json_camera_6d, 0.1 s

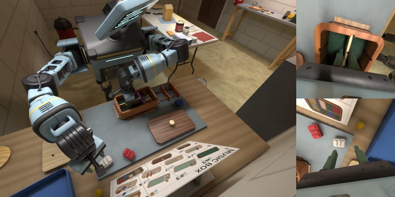R -203 247 519, -4 64 77, -50 65 -57, 54. L -117 32 794, -3 65 76, -44 -69 57, 17. Base. Camera 681, 3 -65 -76
{"right": {"position": [-0.203, 0.247, 0.519], "rotation": [0.867, 0.406, -0.290, -0.497, 0.652, -0.573], "gripper": 0.054}, "left": {"position": [-0.117, 0.032, 0.794], "rotation": [-0.896, 0.322, -0.307, -0.444, -0.692, 0.570], "gripper": 0.017}, "base": [0.000, 0.000, 0.000]}

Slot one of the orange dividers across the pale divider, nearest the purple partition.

{"right": {"position": [-0.203, 0.248, 0.519], "rotation": [0.867, 0.406, -0.290, -0.497, 0.652, -0.573], "gripper": 0.054}, "left": {"position": [-0.117, 0.027, 0.788], "rotation": [-0.895, 0.322, -0.307, -0.444, -0.691, 0.570], "gripper": 0.022}, "base": [0.000, 0.000, 0.000]}
